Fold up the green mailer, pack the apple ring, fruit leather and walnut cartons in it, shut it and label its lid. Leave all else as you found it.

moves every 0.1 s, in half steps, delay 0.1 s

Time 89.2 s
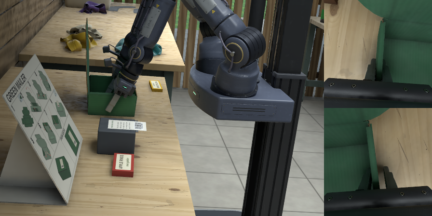C518 R458659769458591506494491599026e505532751 L464657706456590498490497599010e517531714

L499498502
hold
hold
L500498503
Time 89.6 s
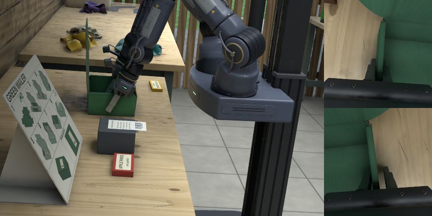C518 R458659769458591506494491599026e505532751 L464657706456590499490496599010e517531713

L500498503512504501507
hold
Le483492442
L500502503512504501500
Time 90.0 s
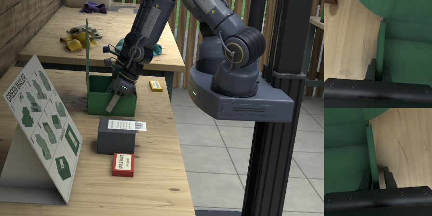C518 R458659769458591506494491599026e505532751 L464657706456590498490497599010e517531714

L500508503506502499500
L500514500496500499507
L502522501494498498507
L502528501494498498500
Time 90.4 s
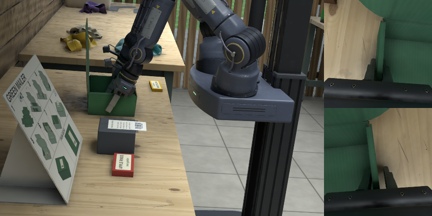C518 R458659769458591506494491599026e505532751 L464657706456590499490497599011e516531713

L500530503498500499507e486526512
L499530502e486526512
L498528503500500503507e484524511
Le486524515
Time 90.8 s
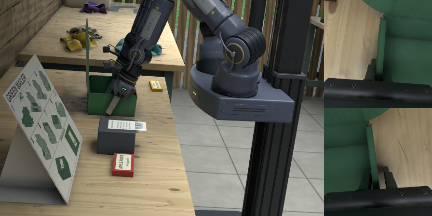C518 R458659769458591506494491599026e505532751 L464659706458591496490499599010e516533715

L498526503499500504500
Le489524514
Le485522506
Le481520498
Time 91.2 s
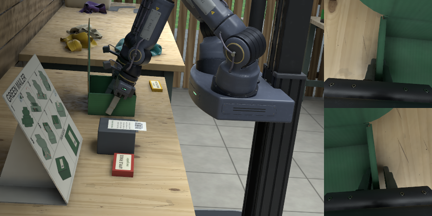C518 R458659769458591506494491599026e505532751 L464659706459591496489500599010e515533714

Le480520493
Le480518487
Le478518483
Le475518477
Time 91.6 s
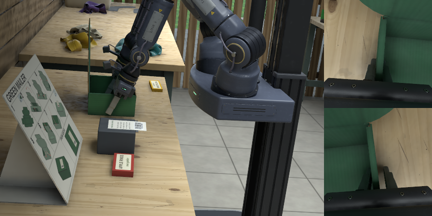C518 R458659769458591506494491599026e505532751 L464659706459591496489500599010e515532712

Le472518467
Le470518460
Le467518451
L498526503499500504516e464520441
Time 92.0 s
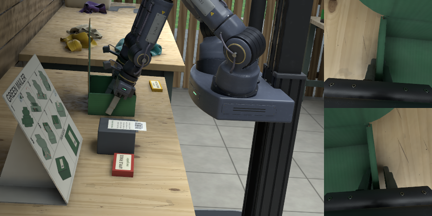C518 R458659769458591506494491599026e505532751 L464659706458591496489500599010e513532708

Le469522452
L497526500496500505500
L498526499492500504500
L498526496489498504500
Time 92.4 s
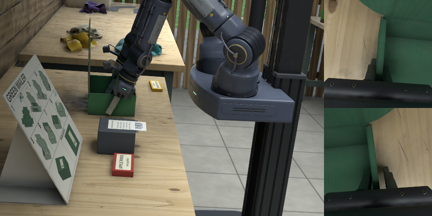C518 R458659769458591506494491599026e505532751 L464659706458591496489500599013e512531704

L499526494488498503500
L498526493485496504500
L498524493486498505500
R498522499500500507504 L497522498491498506505
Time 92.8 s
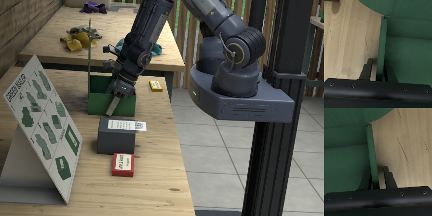C518 R458659769458591506494491599026e505532751 L465659705460591489488506599026e516533716

R498514493496498505500 L498516503500500507500
R496504489491494506500 L497506508505502506500
R494496488488492506500 L497498510510504507500
R496486489486494505500 L496488512511504508500
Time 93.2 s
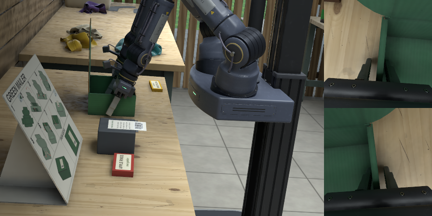C518 R459659769459591504493493600027e504531755 L465659705460591489488507599031e516533715

R499486492 L496486509510502507500
L498490506
hold
R500500500499500502500
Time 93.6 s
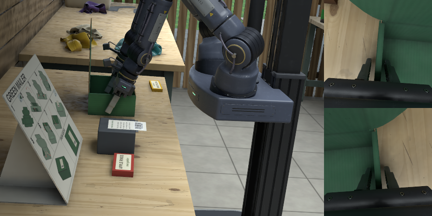C518 R458657767457590496490500600030e504529760 L464657706457590496490499599031e514530703

hold
hold
hold
hold
R503502500
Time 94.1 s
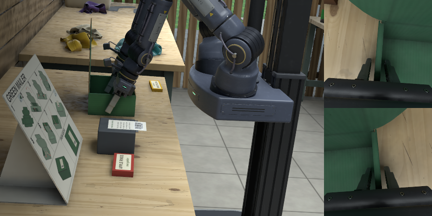C518 R458657767456590496490500600030e504529760 L464657707457590496490500599031e513530703

L503502500
R502502501
hold
hold
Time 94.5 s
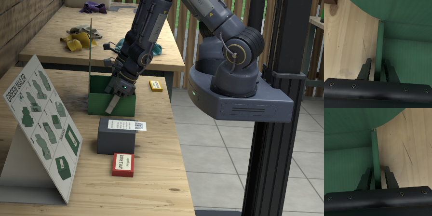C518 R458657767456590496490500600030e504529760 L464657707457590496490499599031e513530702

hold
R503456500 L504456498
R503410500 L501408498
R504382501 L503378502e625450620
R506386505500496500505 L501378498499502502504e621468602
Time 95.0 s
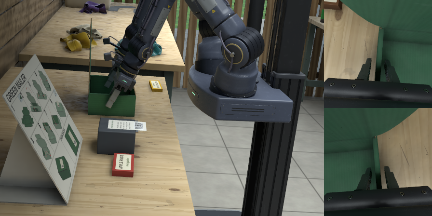C518 R457651767456590496490500600030e510522765 L464652706457590496490499599031e522524710

R519400514505482496500 L505394469497512498500e583464529
R539418531510464493511 L513418435493526492511
R557446547513450490500 L520452405491540488500
R567476557516440489507 L524480391491548488506
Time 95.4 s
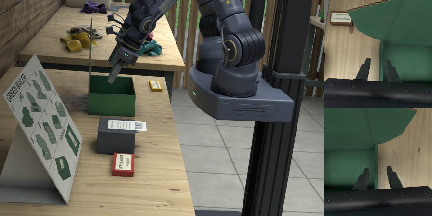C518 R462627770459591493477498597041e527509788 L465627700458591498499501600041e540515717

R570494560517436488500 L525496382490550490500
R571500558518436486506 L527500380488550489507e485488392
R573500559518436486500 L525500382488552489500e487498410
R573500559515436486507 L524498383490552487506
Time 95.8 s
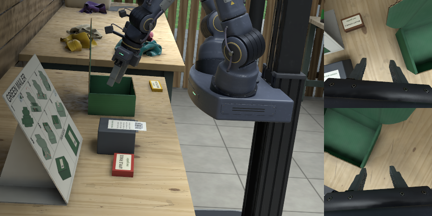C518 R476624782472595488438491578054e539508809 L470624677466594505534507594054e538509691

R570500560515436486500 L527500383490550487500
R572500561518434486506 L527500380487552488507
R573502559518434486500 L527500380487552488500
R570504560517436488506 L525498382490552487507e479520445
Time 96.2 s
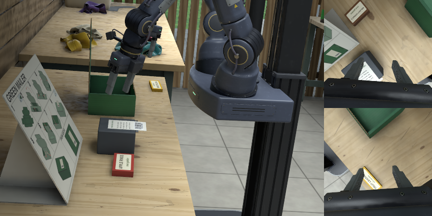C518 R491624795487599490409492540067e549507813 L475624652478597508567510573067e535511674

R569524558517438488500 L527500380490552487500e477524448
R561550553516446489500 L525500382490552487506e475528449
R541582535510464493500 L527500380488552489500e477530448
R518598516505484496500 L524502383488550489505
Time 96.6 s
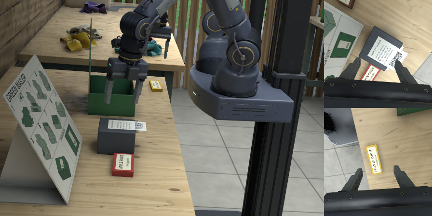C518 R504628805497600497400497501073e552507813 L479624630488599507588507547080e531516663

R506592505 L525522389488548489500
R503570500 L523546402490544490500
R503536500 L516578438495528494500
R503512500 L507602470497512498500e455560467
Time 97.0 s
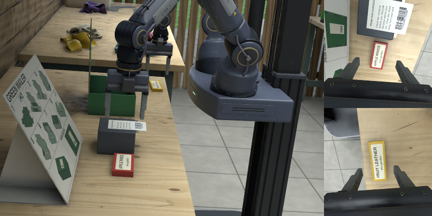C518 R507648808500600500401500490073e530514816 L484629604499600501600501508085e525524652

L502596494e458554479
L502570501
L502536501
hold
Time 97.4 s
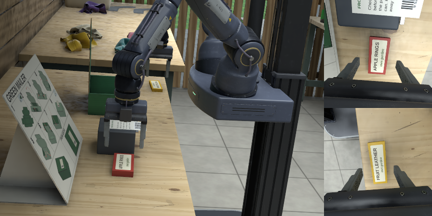C518 R507649808500600500401500490073e528515816 L484646600501600500600499503085e517535646

L502500501
hold
hold
hold
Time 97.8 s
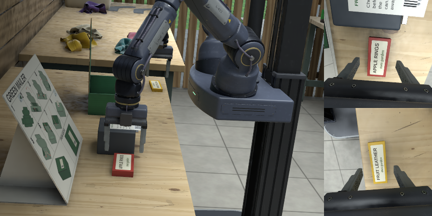C518 R507649808500600500401500490073e528515816 L485649600500600500600500503085e517535645

hold
R502498501 L502496501
hold
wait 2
R499534504 L504516495
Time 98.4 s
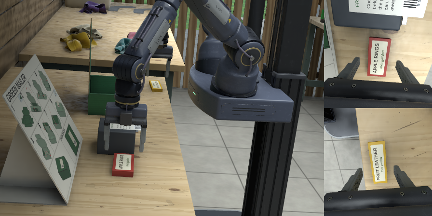C518 R507649808500600500401500490073e528515816 L485649600500600500600500503085e517535645

R498566506 L507532490
R499562504 L506544492
R502536501500500500467 L502542497
R503514500 L503534500
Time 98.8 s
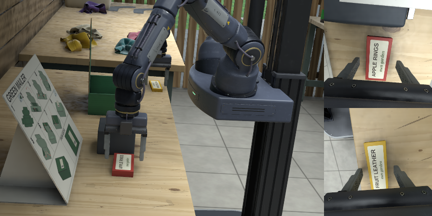C518 R507660809500600500401500490073e514522813 L485656599501600500600499503085e516539643

L504526501500500500468
L503514500
R502500501
L502500501
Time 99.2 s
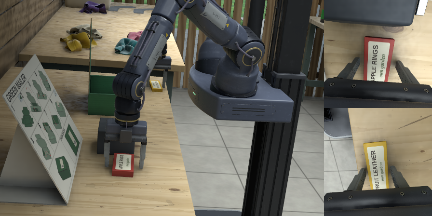C518 R507661809500600500401500490050e511524811 L485661599501600500600499503084e514543641

hold
hold
hold
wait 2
R502450501 L502450501e510470517
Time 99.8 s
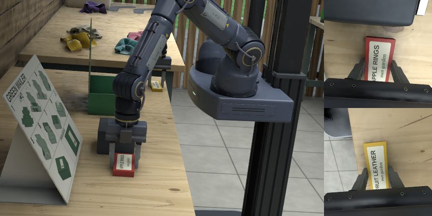C518 R507661809500600500401500490044e511524811 L485661599501600500600499503057e514543641

R502402501 L502400501e527442530
R505374504 L502370501e538428536
R500378500500502500500 L502378504e539438534
R481386496498518499500 L496388519500494500500e536440539
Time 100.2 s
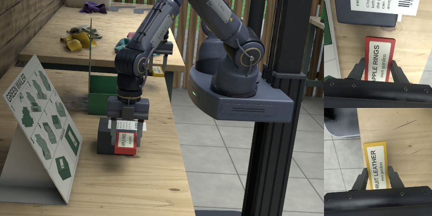C518 R507645809500600500401500490044e535513817 L486644599500600500600500503057e519533646

R463400493498536499500 L491398543500484500500e534444548
R446436492497554500500 L487434578500472500500e523452559
R433468493499566502500 L484468605501462498500e512464568
R429490492500570500500 L480490617501458498500e502474571
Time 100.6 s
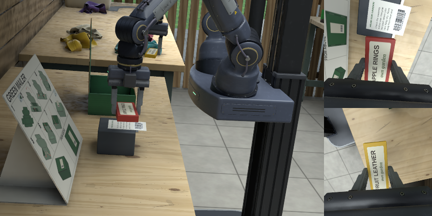C518 R498624808500600500402500519044e551507814 L484624610500600500598500518057e526521656

R429496492500570500500 L481496620500456500500e501478573
R432498492499570502500 L482500618500458500500e498482573
R432498492499570502500 L483500617500458500500e497488575
R430498490500570500500 L482498618501456498500e497494578
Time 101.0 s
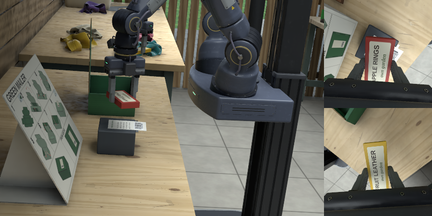C518 R483624807500600500424500565044e540510814 L479624635500600500588500547057e527516671

R429498492500572500500 L481498620503456500500e499498582
R432498492502570501500 L482500618500456500500
R434498491502568501500 L483500617500456500500
R446498492500556503500 L483498617500458500500
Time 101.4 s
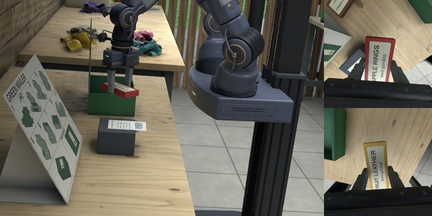C518 R468624805501600500466500594044e529514812 L475624660500600499569500573057e528515689

R460498493499542502500 L482498618502456501500e505514584
R481498496500522500500 L480498617502456501500e506520586
L481498616502458501500e506524582
L481498616500458500500e509526582
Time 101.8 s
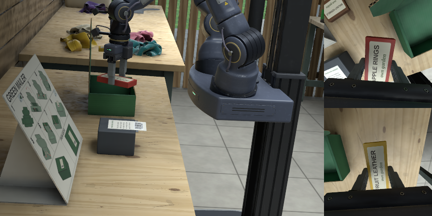C518 R461624804500600500491500600044e522516809 L472624682500600500546500589057e530517707

L481498616500456500500e510530577
L481500616502456501500e511536573
L481504616502458501500e510540570
L483520610502460501500e503548567
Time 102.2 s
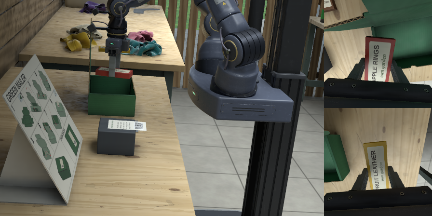C518 R461624804500600500491500600044e522516809 L468624707500600500516500599057e533523723

L486544596503464500500e491554558
R501498498 L491578558502478501500
L497606525502490501500
L499616502
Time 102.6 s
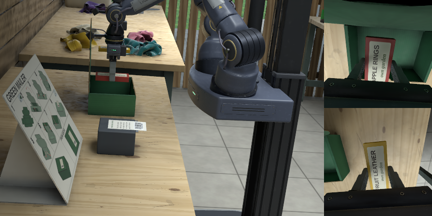C518 R461624804500600500491500600044e522516809 L465636728500600500491500600057e532534736

L502616497e453564513
L502586497500500500500
L502554497
L501528498
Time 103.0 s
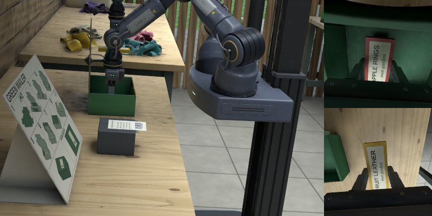C518 R461624804500600500491500600044e522516809 L465657728501600500490500600057e523546739

L502514497502500501517
hold
L501500498500500500500
hold
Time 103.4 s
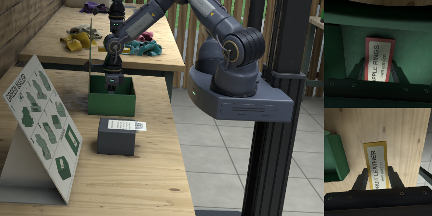C518 R461624804500600500491500600044e522516809 L465660728500600501490499600058e521548738

hold
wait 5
R502496497 L502500497
L504500495
hold
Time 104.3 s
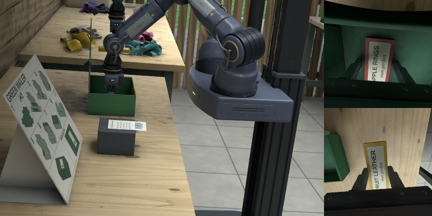C518 R461624804500600500491500600044e522516809 L465660727500600500490500600074e521548739

hold
hold
L503448500
L503396500
L503372500e549436491
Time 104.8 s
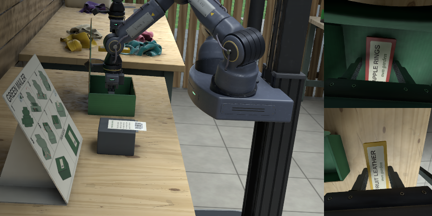C518 R461624804500600500491500600044e522516809 L465657727500600500490500600074e523546738

R504498491 L503376492500498500500e546446492
R506498452 L507384473500490500500
R507498410 L514402448500482500504
R506498388 L523438415498472499500
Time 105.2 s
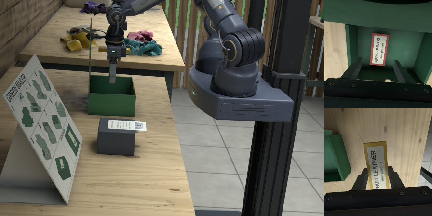C518 R461624800500600500491500600044e522516808 L465631726500600501488499599074e533533735

R509498384 L528466391498464499506e504470468
R507498386499500502500 L531486381500460500500e494478468
R509498384 L533490378500458500503e487482463
R509498384 L533492378500458500500e483486460
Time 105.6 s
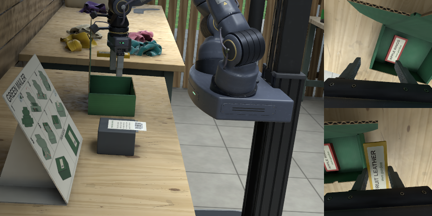C518 R462624777500600500491500600044e518515799 L470622705500600500465500594080e535525728

R508502389 L525490379500456500500e475492459
R507526400 L497490396500446500500
R508554416 L466492412498434499500
R504584448 L434494438498428499500
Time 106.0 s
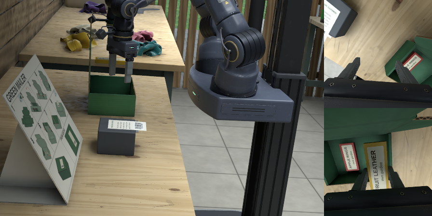C518 R463626754500600500491500600044e513517788 L473620681499600501435499576083e530523720

R502600481 L413496463500430500500
R502610497 L397498474500430500500e423570483
R503606502 L389500475499434502500e420578473
R502584501 L383508476499440502500e421582456
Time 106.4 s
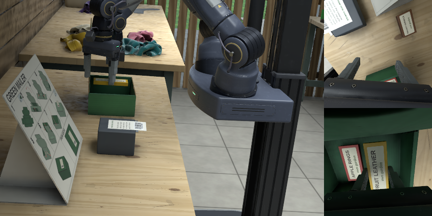C518 R463643747500600500491500600044e502526778 L459620672500600501409500541083e515534716

R502552501 L385518477500452500500e426584438
R502526501 L395540477502462501500e432590430
R502514501 L410564480500470503500
R503504500 L446592489500482503500
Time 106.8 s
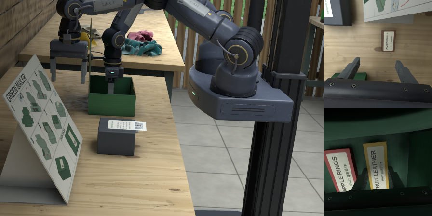C518 R463659747500600500491500600044e496534774 L434622667501600500400501501083e499552705

L477608498
L494594501
R502498501500500500517 L500570500
L502534501
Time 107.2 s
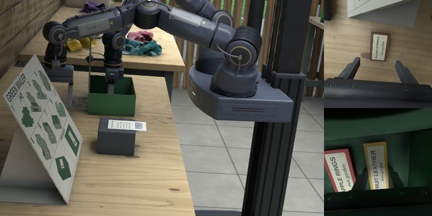C518 R463660747500600500491500600044e495534774 L424642665501600500401501490083e493567699

L503512500
hold
hold
hold
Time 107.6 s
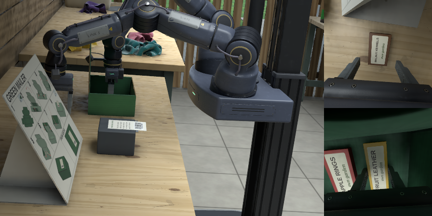C518 R463660747500600500491500600054e495534774 L424649665500600500400500490083e492569698

hold
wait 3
R502500501 L503498502
hold
hold
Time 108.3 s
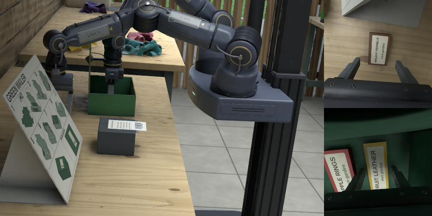C518 R463660748500600500491500600061e495535774 L424649665500600500400500490083e492569699

hold
R502454501 L501534498500498500500
R502408501 L501564496e490548490
R501386498 L504562495e494548495
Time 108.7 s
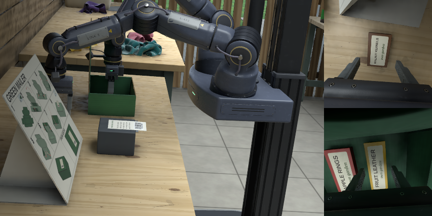C518 R463654748500600500491500600061e497533775 L424654665500600500401500489083e492570698

R502388501 L501534498499500502468e495528496
R502390514 L502514501
R501400533 L502504501
R500432564
